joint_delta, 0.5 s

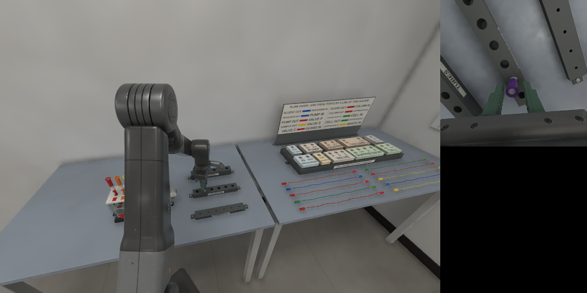R joints 43 43 87 0 49 -81, 382 -389 64, 0 0 -100, -61 79 0, 32. Torso joints 431. Base. Camera -103 -61 691, 62 -55 -56, -67 -74 0

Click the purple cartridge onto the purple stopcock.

R500501499500502500468
